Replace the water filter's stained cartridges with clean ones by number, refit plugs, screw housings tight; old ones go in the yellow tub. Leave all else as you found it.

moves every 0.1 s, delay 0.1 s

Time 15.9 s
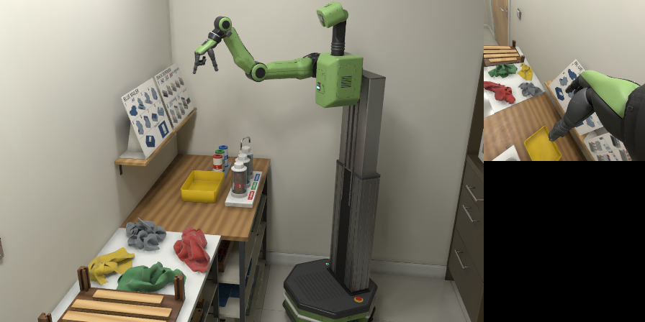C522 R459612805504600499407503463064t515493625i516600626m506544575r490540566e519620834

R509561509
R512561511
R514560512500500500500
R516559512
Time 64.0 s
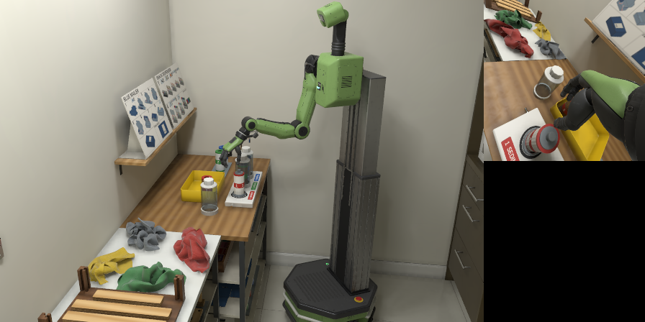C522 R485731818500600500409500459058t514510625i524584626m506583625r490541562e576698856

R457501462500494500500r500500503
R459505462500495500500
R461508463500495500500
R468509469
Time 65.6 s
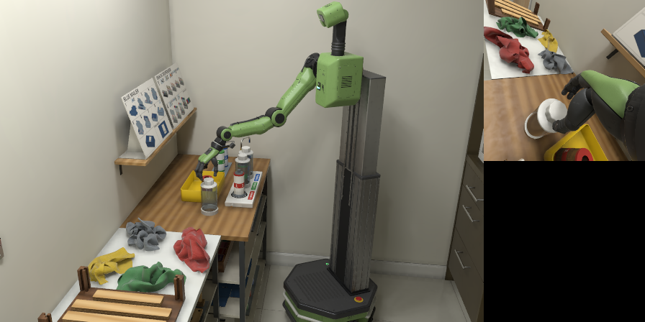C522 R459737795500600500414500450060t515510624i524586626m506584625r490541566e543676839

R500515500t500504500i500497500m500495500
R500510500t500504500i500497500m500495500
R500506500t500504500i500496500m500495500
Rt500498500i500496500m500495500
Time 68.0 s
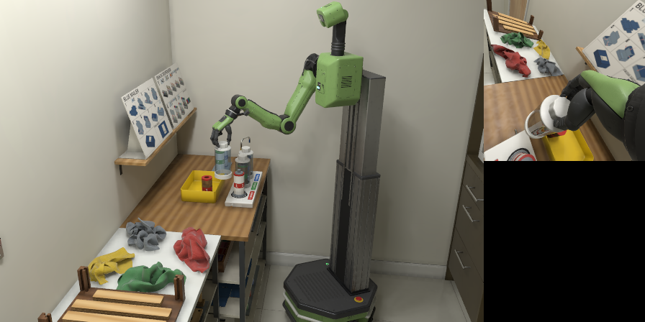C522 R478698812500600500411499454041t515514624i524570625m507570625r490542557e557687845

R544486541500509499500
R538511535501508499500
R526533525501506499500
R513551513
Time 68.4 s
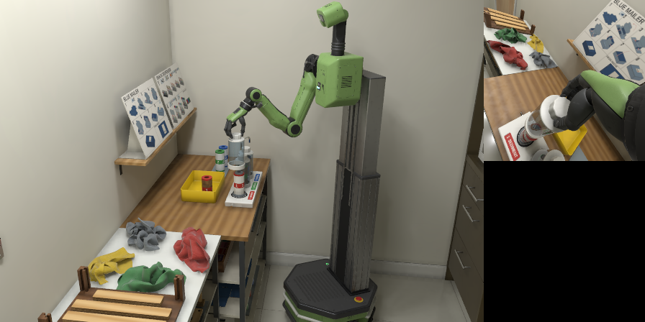C522 R494696827500600500407500464041t515514624i524570625m507570625r490543556e566694854

R504559504500502500500
R501555500500501500500
R500543500
R500526501
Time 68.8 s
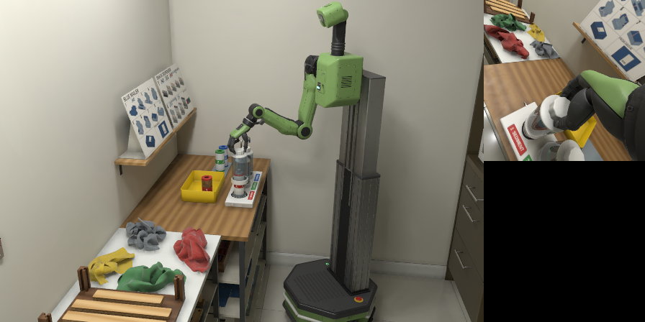C522 R496719829500600500406500466041t515514624i524570625m507570625r490543556e580699860

R500511501
R500502500
hold
hold
hold
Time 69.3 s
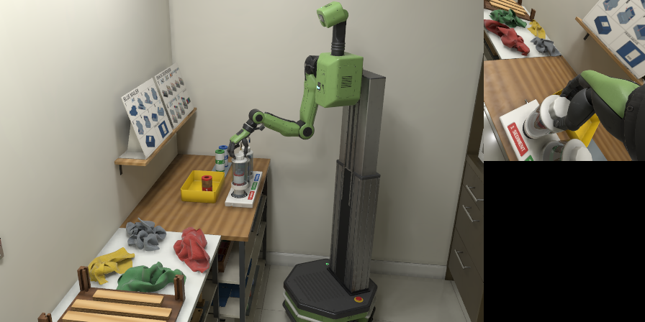C522 R496724829500600500406500466041t515514624i524570625m507570625r490543556e583700861

R500505501500501500500
R499512501
R499517501500501500500
R499516500
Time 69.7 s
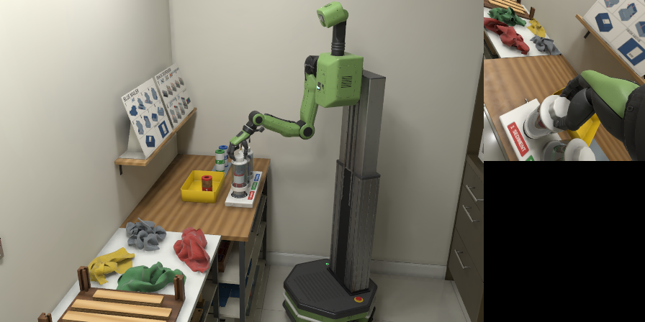C522 R496727829500600500406500467041t515514624i524570625m507570625r490543556e584700862

R500514500
R501511500
R501508500
R500506500
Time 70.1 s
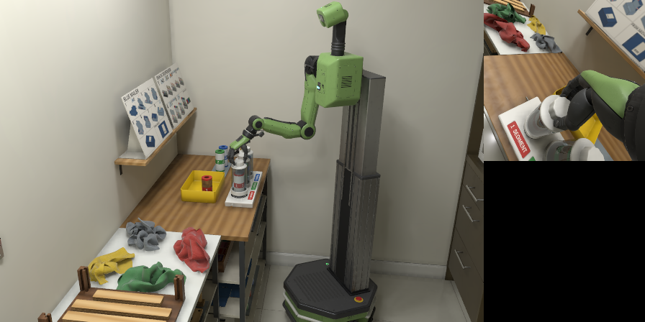C522 R496733829500600500406500467041t515514624i524570625m507570625r490543556e585700862

R500503500
hold
hold
R500502502493511498500t503547483i497475491m498477490
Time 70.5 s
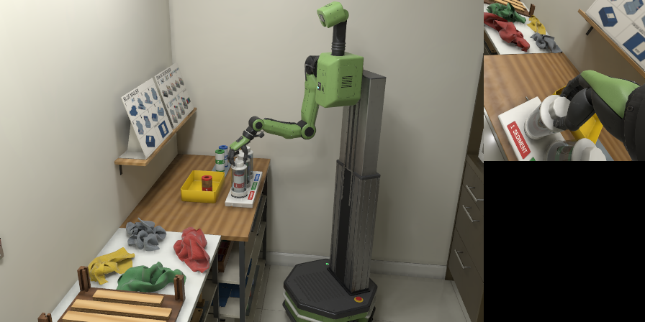C522 R495733829500600500405500467041t516514624i524570625m507570625r490543556e585700862

R500501504486521496500t504549481i497473491m498476489r500501500
R500501505482527496500t505550480
R501500505482525498500
R501496503488517499500
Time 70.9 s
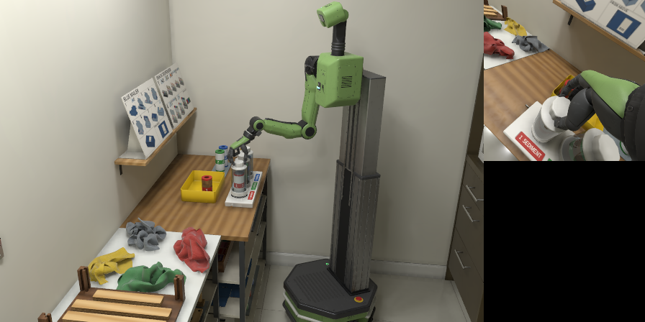C522 R496733829501598481400500495039t514515624i526569626m504569624r490543556e587700865

R500493502495507500500
R500492500
hold
Rt507550480i494474490m502476490
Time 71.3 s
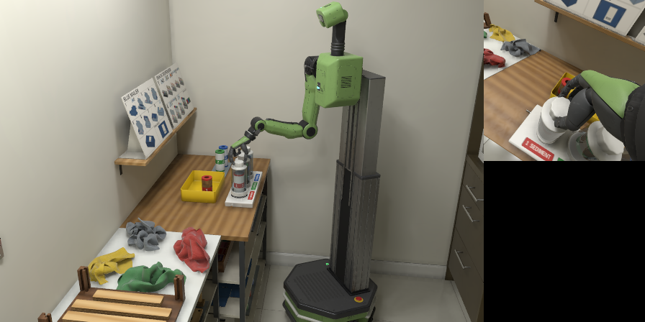C522 R496733830500597474400501505039t514515624i527569626m503569624r490544556e589701867

hold
Rt505539489i495479493m501481493
Rt500514498i498493498m499493498
R500491498501498501500t499500500i500501500m498500500
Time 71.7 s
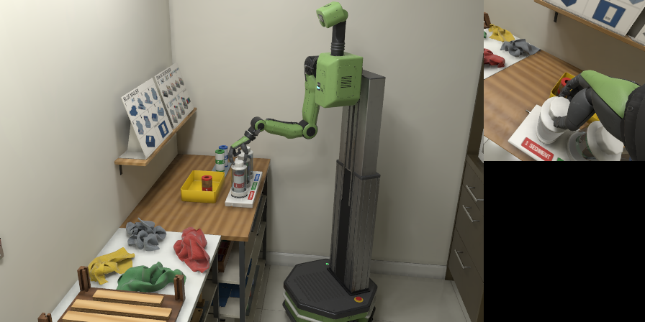C522 R496733830500597474400501505040t515514624i527570626m506569625r490544556e589701867

R500488497507489501500t499498500i500502500m498502500
R501485495514479502500t499498500i500503500m499504500
R501487494518474503500t500497500i500504500m499505500
R501490494517474503500t501494499i499512499m500512500r500498504
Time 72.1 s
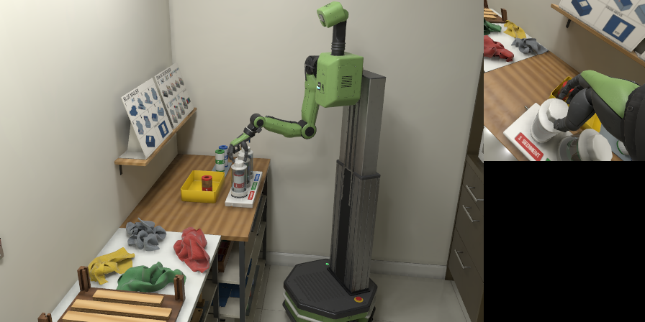C522 R496729830501599487401499486045t514512624i527572626m504572625r490544556e586700865

R501494495511483502500t501488499i498519499m501519500r500497506
R501498498t501483499i498523499m502525500r500498507
Rt500486500i498516500m502518500r500499506
Ri498509500
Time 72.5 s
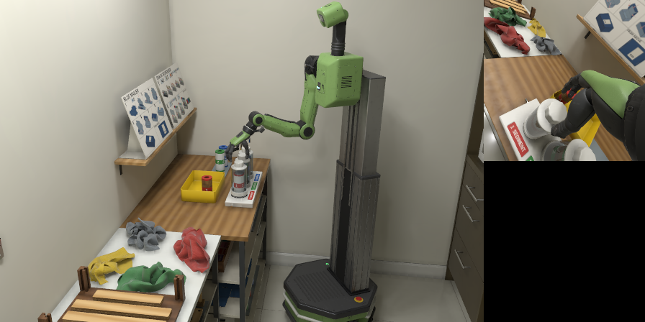C522 R496727829500600500406500466082t515497624i525595625m505595625r490541562e584700862

R500500500t500498501i499503500r500500503
hold
Ri499501500m500494500r500500501
Rt500499500i496503500m499472493
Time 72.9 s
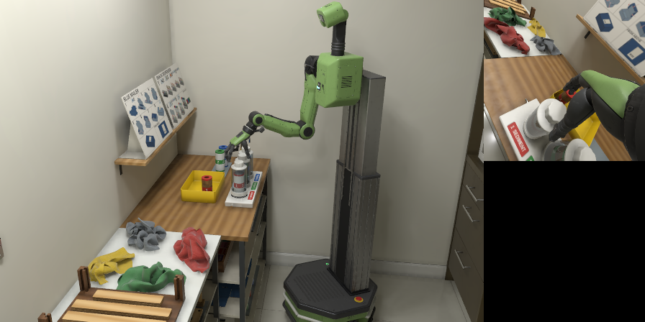C522 R496727829500600500406500467093t515492624i524600625m506600625r490541566e584700862

Rt500496499i493504499m499450472
Rt501495499i493504499m500453457
Ri495502499m500473461
Rt500498499m501492479
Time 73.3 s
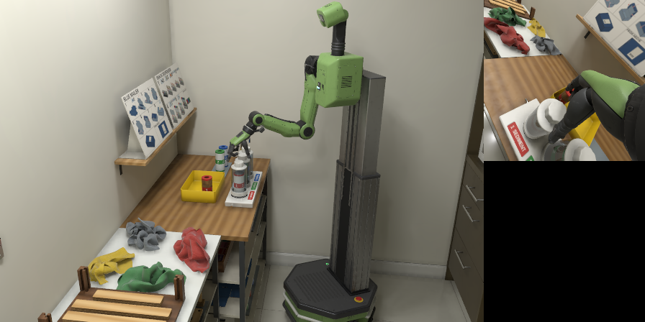C522 R496727829500600500406500467072t515489623i517604624m505547591r490541566e584700862

Rm501498493
Rm501500495
hold
Rm500500497
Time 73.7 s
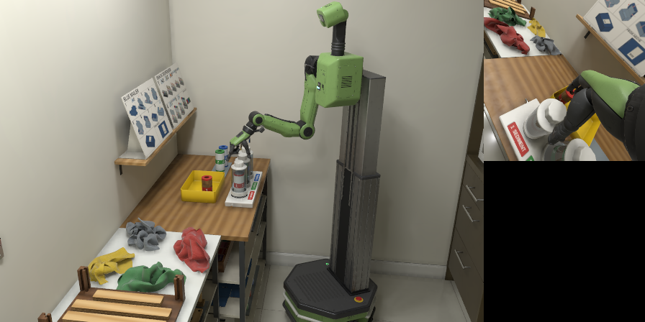C522 R496727829500600500406500467072t515488623i515605624m506544576r490541566e584700862

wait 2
R501501501500501500500t500511502i500492502
R502501503499502501500i500489502
R502501505499502501500t500510501i500493501
R503501506499503501500i500496500
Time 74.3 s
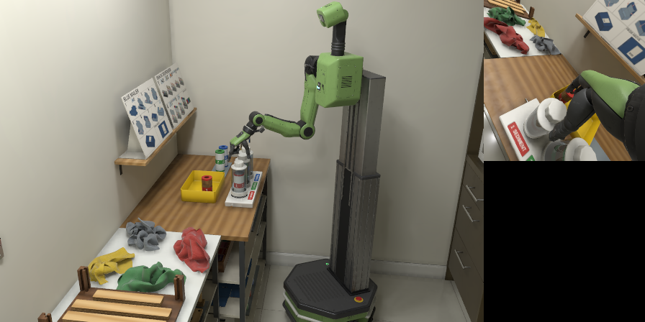C522 R496727829500600499405500468060t515495624i515598626m506544575r490541566e584700862

R503502506499503501500t500507501i500494501m500500499
R504502506499503501500t500501500i500499500
R504502506498503501500t500499500
R504502507498504501500
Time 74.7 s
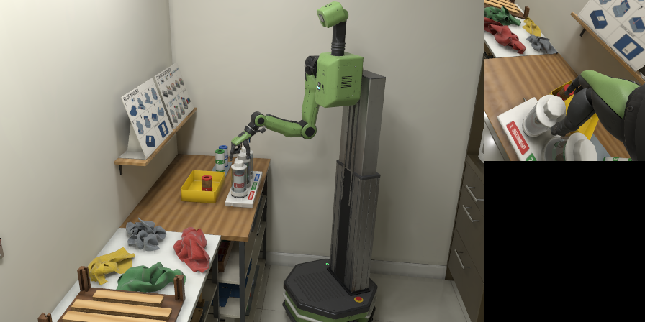C522 R497728832498600498404498472050t515502625i515592626m506544574r490541566e587701865

R503502506498503501500m500500501
R503501506499503501500
R503501505499502501500
R502502504499502501500
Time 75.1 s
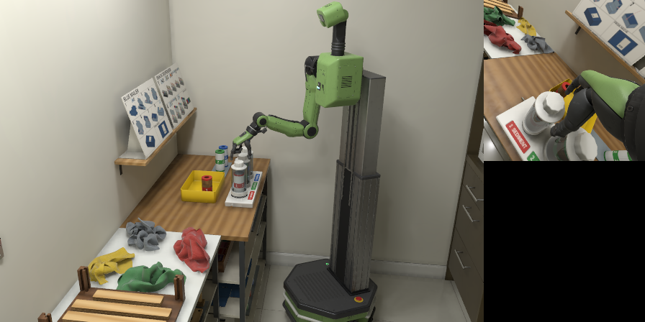C522 R499728834497600496403496476054t515500624i515594626m506544574r490541566e590701868

R503510503
R505519503500500500500
R506523501501499500500
R506520499500499500500
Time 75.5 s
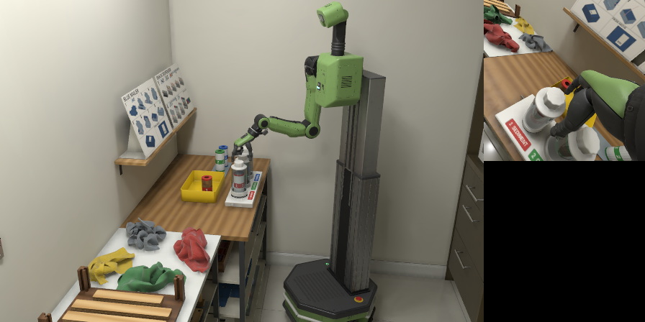C522 R500732836496600495403495478054t515500624i515594626m506544575r490541566e593701870

R508512502499500501500
R512509506499502501500
R515508508499502501500i500495501
R519507507499500501500i500491501
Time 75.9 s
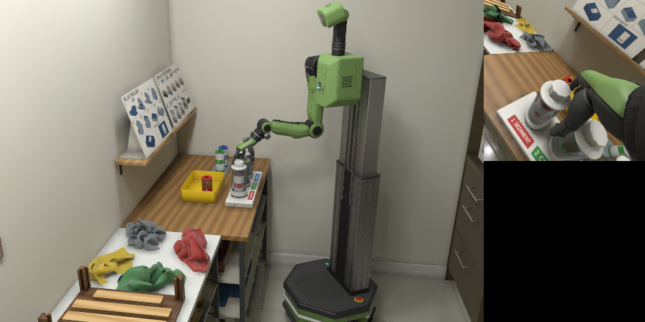C522 R503737837493600494403491478058t515500624i515601624m506544575r490541566e598701871

R523506503501497502500i501488502
R523506498502495502500i503486503
R516505495i505484504
R508505494501498499500i506483504
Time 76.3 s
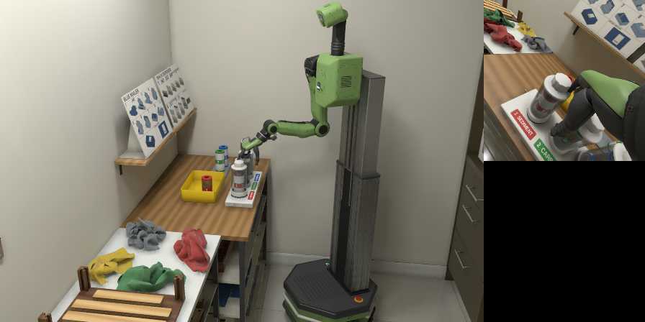C522 R509738839487599493404486476058t515500624i511602623m506544575r490541566e607700874

Ri506483503
Ri506485502
R503507494i507485502
R504507495i507486502
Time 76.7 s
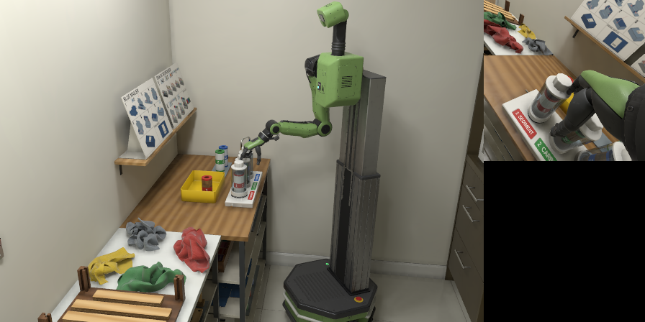C522 R510737839485599492404484476055t515500624i511595625m506544575r490541566e609700875

R505508494502498496500i507487502
R507509489503495497500i507490502
R509510484505492498500
R507511480506490497500i505497501
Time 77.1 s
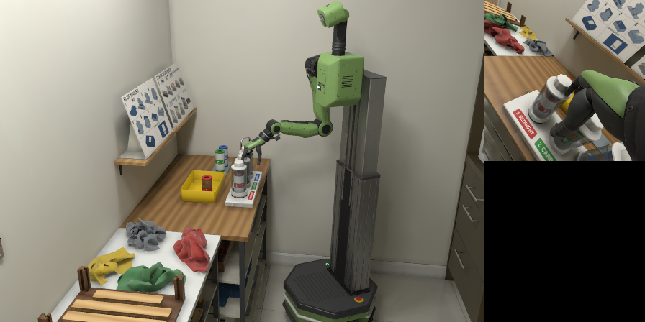C522 R512736838484599493405483473051t515499624i515587626m506544575r490541566e610700874

R502511478506490496500i504500500
R494510479506491495500i503502500
R488509483506492493500i502504500
R483509488505495492500i501506500
